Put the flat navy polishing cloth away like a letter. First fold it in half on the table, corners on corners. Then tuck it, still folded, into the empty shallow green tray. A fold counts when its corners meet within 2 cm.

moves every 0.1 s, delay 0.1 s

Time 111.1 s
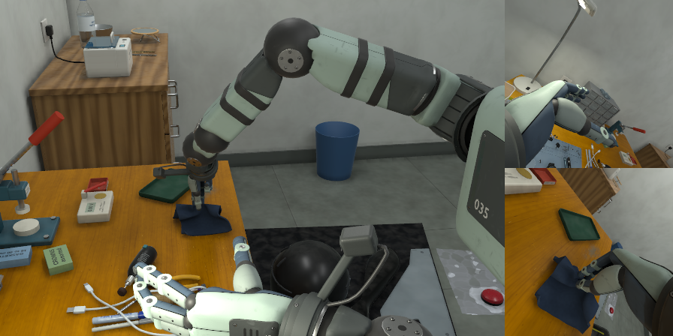C526 R471645502500600500494500600002t512529606i521542606m505545606r492535552e516546451 L484573351456497590590497544080t513510603i518411604m503411605r489410602e567537283

R501511496
R502510497
R502510497
R501509498
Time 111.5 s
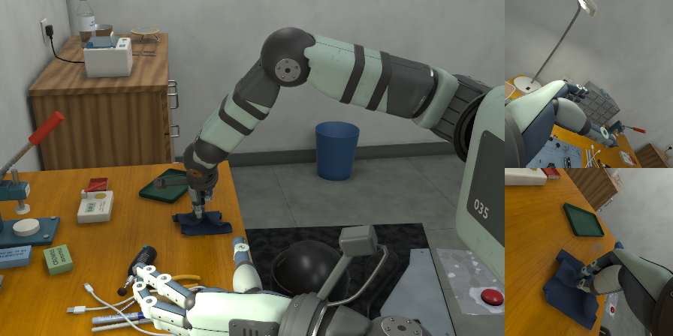C526 R471650500500600500494500600002t512529606i521542606m505545606r492535552e515550450 L484573351456497590590497544080t513510603i518411604m503411605r489410602e567537283

R501508499
R500506499
R501505499
hold
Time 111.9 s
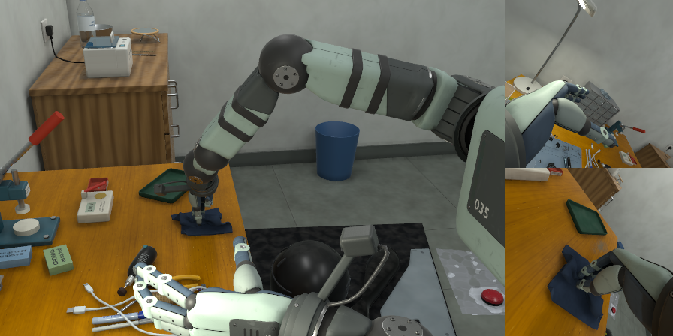C526 R471653500500600500494500600002t512529605i521542606m505545606r492535552e514552450 L485573351456497590590497544080t513510603i518411604m503411605r489410602e567537283

R501504500
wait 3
Rt501508498i499498499
Rt500497501i501509502m501507502r500499501
R501504499t500476501i503529502m501529502r500499502
Rt501462498i500543499m500540500r500499503
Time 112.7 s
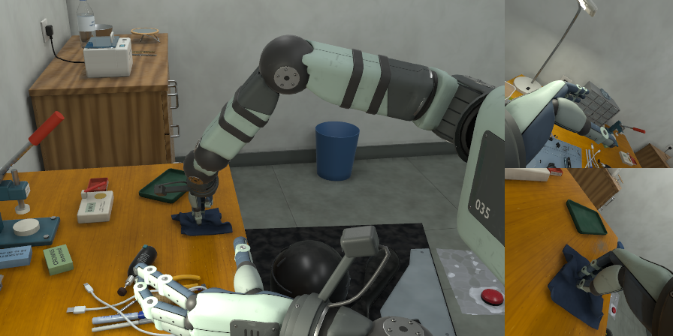C526 R471653500500600500494500600003t512529606i521544606m505546606r492535552e514553450 L485573351456497590590497544080t513510603i518411604m503411605r489410602e567537283

Rt501459496i500535498r500500503
Rt502463493i497523496m499521496
Rt502475492
Rt501490496m500506498
